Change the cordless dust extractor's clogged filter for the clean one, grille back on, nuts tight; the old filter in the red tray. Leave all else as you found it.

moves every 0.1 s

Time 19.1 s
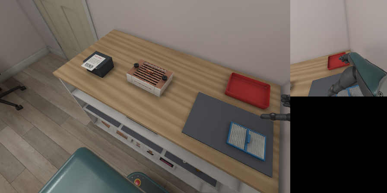C554 R606593305461564566583494555096t515488623i521606624m504606625r487607622l472604602e575628216 E533555

R498499500
hold
Ri501500500r500489501l500498501
Ri502500500m501500500r500458494l502476507
Rm502500500r502436467l506446496
Rm502500500r503448447l507438468
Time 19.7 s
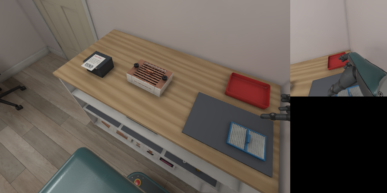C554 R605593305461564566583494555096t515488623i522605624m504606625r487579621l473590608e575628216 E533555

Ri501500500r502475456l504461454
Rr501496478l502488462
hold
Ri500498501r500501495l501500494
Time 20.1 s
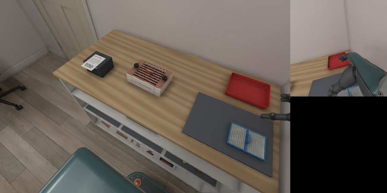C554 R605593305461564566583494555096t515488623i524605624m506606625r490539571l479539562e575628216 E533555

Rt500506501i500491501m500494500
R499498499t500511501i500486501m500488500
Rt500512501i500488500m500488500
R499498500t500513500i500490499m500488500
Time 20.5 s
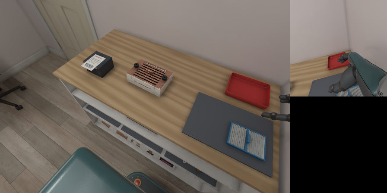C554 R606592305461564566583494555081t515498624i524592626m506596625r490540567l479539560e575628216 E533555

Rt500513500i500489500m500488500
Rt500513500i500488500m500488500
Rt500512500i500494500m500488500
Rt500504500i500495500m500495500
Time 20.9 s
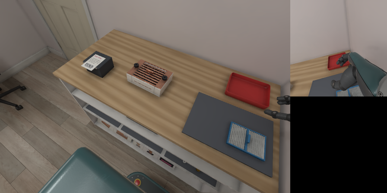C554 R606592305461564566583494555053t515513624i523580625m506582625r490540567l479539560e575628216 E533555

Rt500503500i500497500m500495500
R497499499t500499500i500499500m500499500
Rt501514498i500494499m500492498r500500498l500500499
Rt500502500i500499500m500498500r500500499l500501500
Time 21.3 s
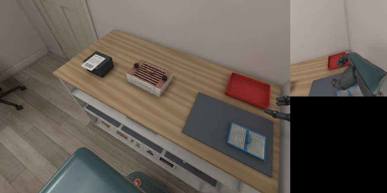C554 R605592305461564566583494555048t515515624i523578625m506578625r490540567l479539560e575628216 E533555

Rt500510499i500494500m500494499r500500499
Rt499495501i500502501m500502501r500500501l500500501
R499499500
R499495500i500503500e500495500
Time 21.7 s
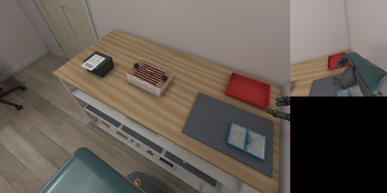C554 R605592305461564566583494555041t515519624i523575626m506575625r490540566l479539560e575628216 E533555

R499488500t500498500e500488500
R498480500e500481500
R498474500e503477501
R498472499e504476502
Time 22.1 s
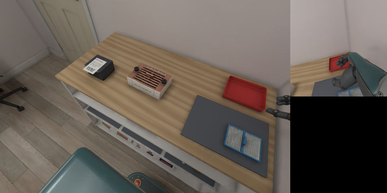C554 R605591305461564566583494555044t515517624i524576625m506576625r490540566l479539560e576629217 E533555

R499475499e503477501
R499478500e501478500
R499479500e500479499
R498478500e500478500
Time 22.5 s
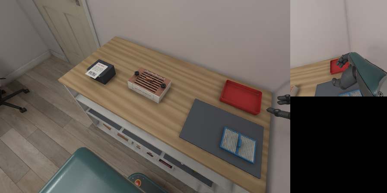C554 R605591305461564566583494555044t515517624i524576625m506576625r490540566l479539560e577629217 E533555

R498477499e500478499
R498477500e500478499
R499478500e500478499
R499481500e497480498
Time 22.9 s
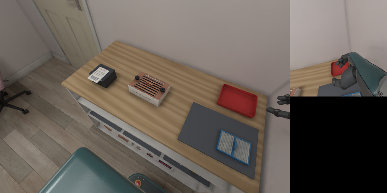C554 R605591305461564566583494555044t515517624i524576625m506576625r490540566l479539560e577629217 E533555

R499487499e495484496
R498495499
hold
hold
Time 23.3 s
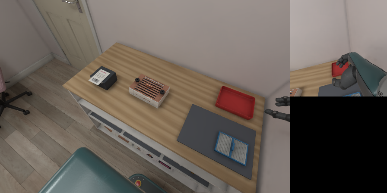C554 R605593304461564566583494555044t515517624i524576625m506576625r490540566l479539560e575628216 E533555

hold
hold
B500500502
B500502508
B501504519
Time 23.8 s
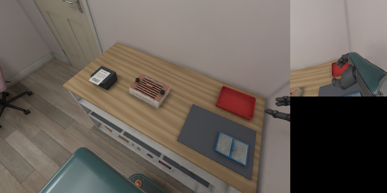C554 R605592305461564566583494555044t515517624i524576625m506576625r490540566l479539560e575628216 E533555

B502507531
B502509543
B503512553
B503514562
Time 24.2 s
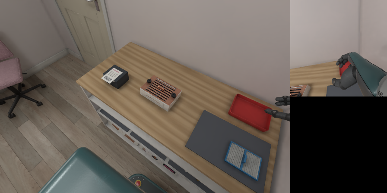C554 R605592305461564566583494555044t515517624i524576625m506576625r490540566l479539560e575628219 E533555

B503515569
B503516575
B503517580
B503518583
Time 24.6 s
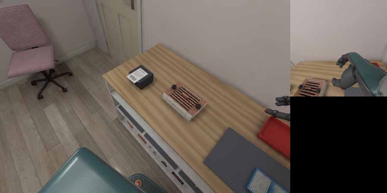C554 R605592305461564566583494555044t515517624i524576625m506576625r490540566l479539560e575628216 E533555

B503518584
B503518583
B503518581
B503517578
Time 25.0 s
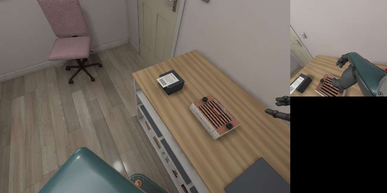C554 R605592304461564566583494555044t515517624i524576625m506576625r490540566l479539560e575628219 E533555

B503516573
B503514566
B503512557
B503510547
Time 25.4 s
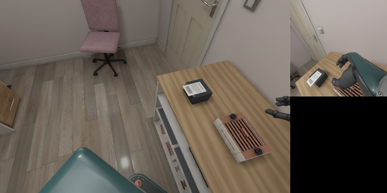C555 R605592304461564566583494555044t515517624i524576625m506576625r490540566l479539560e575628216 E533555

B502508537
B501506526
B500503514
hold
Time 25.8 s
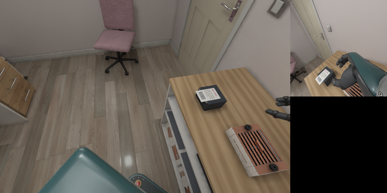C555 R605592304461564566583494555044t515517624i524576625m506576625r490540566l479539560e575628215 E533555

hold
hold
hold
hold
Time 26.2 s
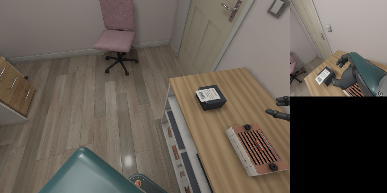C554 R605592304461564566583494555044t515517624i524576625m506576625r490540566l479539560e575628216 E533555

hold
hold
E499500
E487499
E464496
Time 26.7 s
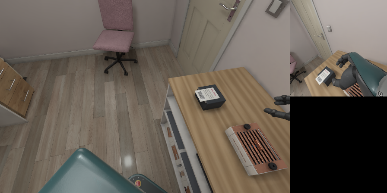C554 R604592305460564566583494556044t515517624i524576625m506576625r490540566l479539560e575628217 E532555

E434493
E403489
E374486
E352483
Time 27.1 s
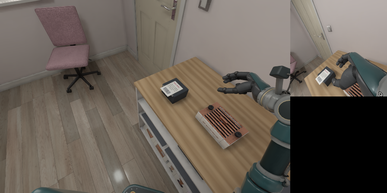C552 R567593340437564544554494584044t515517624i524576625m506576625r490540566l479539560e575629247 E509552

E336482
E328481
E328481
E337482
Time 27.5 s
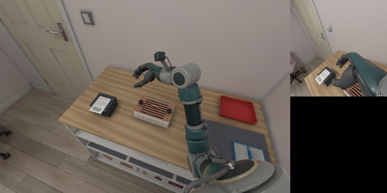C548 R492594357423564500495494600044t515517624i524576625m506576625r490540566l479539560e552630285 E474548

E353484
E377486
E406490
E440493
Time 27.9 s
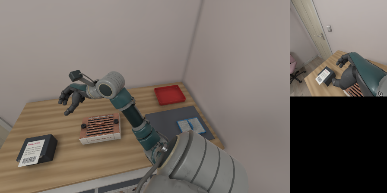C545 R426596332435564460443494582044t515517624i524576625m506576625r490540566l479539560e515632303 E442544

hold
hold
hold
hold
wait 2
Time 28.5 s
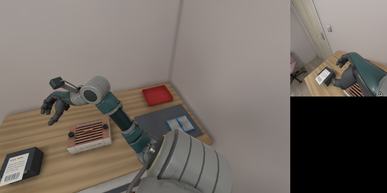C544 R415596323440564453435494575044t515517624i524576625m506576625r490540566l479539560e506632304 E436544

hold
R502504501502501498500
R507519509506503490500
R517541522513505478500
R532557536520508468500
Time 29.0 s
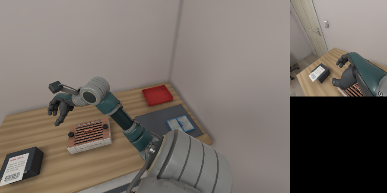C544 R418605327448576461437497577044t515517624i524576625m506576625r490540566l479539560e511631308 E436544

R546561545525510462500e537485526
R553552546525510461500e535482525
R549537538521508467500e528482521
R534520525514505478500
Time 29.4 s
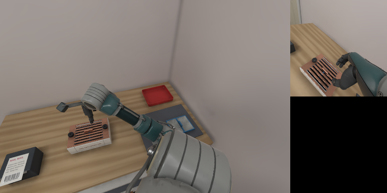C544 R436625344486599491445500584044t515517624i524576625m506576625r490540566l479539560e524624317 E436544

R517507510507503489500
hold
R500499498
hold
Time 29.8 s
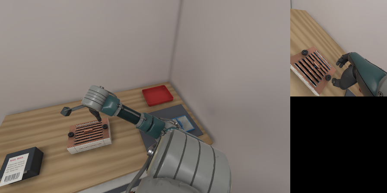C544 R443629350500600500449500586044t515517624i524576625m506576625r490540566l479539560e526623319 E436544

R500500499500501501500
R500507499500513501500
R500515498500528500500
R499520497500537500500
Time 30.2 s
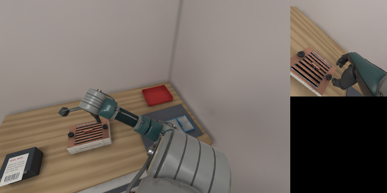C544 R443631350500600500459500591044t515517624i524576625m506576625r490540566l479539560e523625316 E436544

R499519498501539500500
R500519499501538500500
R501517499500534500500e462517467
R501512498500523499500e467515466
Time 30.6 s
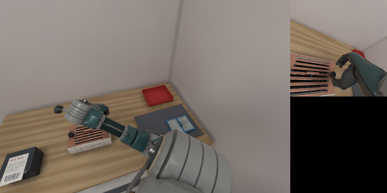C544 R443640350499600500517500599044t515517624i524576625m506576625r490540566l479539560e510631306 E436544

R500505496500510499500e482508479
R501500499
hold
hold
